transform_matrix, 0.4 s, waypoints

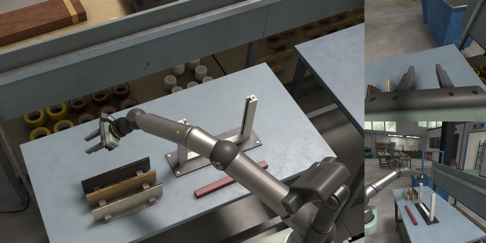R 671 584 965, 20 81 -55, 98 -20 6, 45. Base. Camera -431 686 2505, 55 -24 -80, -39 -92 1
matrix: 0.067 0.977 0.201 0.671 0.549 -0.204 0.811 0.584 0.833 0.055 -0.550 0.965; gripper: 0.045
base: 0.000 0.000 0.000

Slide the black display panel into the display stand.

matrix: -0.014 1.000 -0.018 0.609 0.719 0.022 0.694 0.599 0.695 -0.003 -0.719 0.858
